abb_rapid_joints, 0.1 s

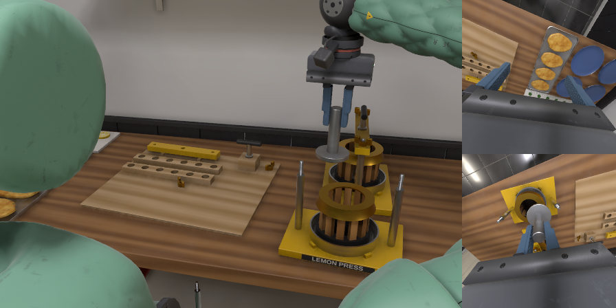R joints 124 62 -101 116 -68 99 -114, 637 -321 278, 0 1 -100, 20 98 1, 21. L joints 117 61 -92 105 108 -107 47, 696 376 317, 0 0 -100, 0 100 0, 110. Torso joints 550. Camera -158 -247 582, 89 14 -43, 14 -99 -2
T_ROB_R: MoveAbsJ [123.6,61.7,-101.3,115.9,-68.0,99.1,-114.2], vmax, fine, tool0;
T_ROB_R: g_MoveTo 21.5;
T_ROB_L: MoveAbsJ [116.8,60.8,-91.9,104.8,108.4,-106.9,46.6], vmax, fine, tool0;
T_ROB_L: g_MoveTo 110.0;
Set_torso [549.8];

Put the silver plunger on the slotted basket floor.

T_ROB_R: MoveAbsJ [122.4,65.3,-102.6,117.5,-70.6,98.6,-116.5], vmax, fine, tool0;
T_ROB_R: g_MoveTo 0.0;
T_ROB_L: MoveAbsJ [116.8,60.7,-92.0,104.7,108.4,-106.9,46.5], vmax, fine, tool0;
